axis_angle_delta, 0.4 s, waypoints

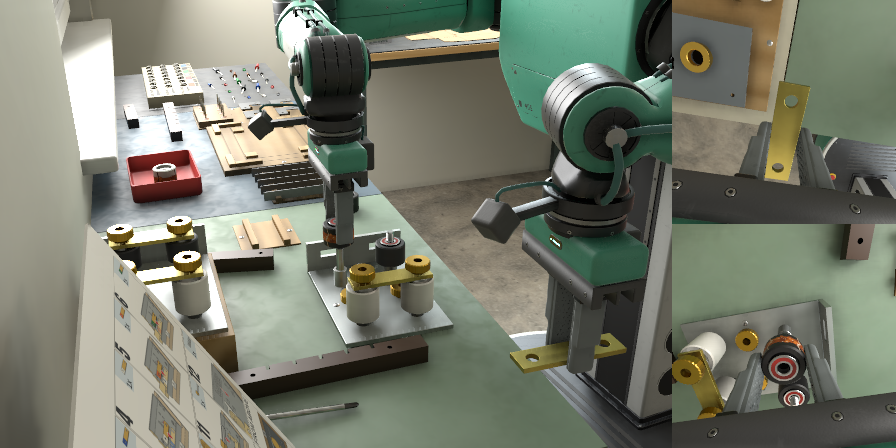R 564 138 92, 0 1 -100, -10 -100 -1, 39. L 496 518 122, 0 0 -100, -10 -99 0, 25. Base. Camera 879 964 504, -32 -85 -42, -93 37 -3

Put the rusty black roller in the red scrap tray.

right position: 0.0 0.0 2.3; rotation: 0.03 -1.00 0.03 0.2; gripper: 0.0
left position: 0.0 0.0 0.1; rotation: 0.82 -0.55 -0.17 0.1; gripper: 1.5
base: 0.0 0.0 0.0
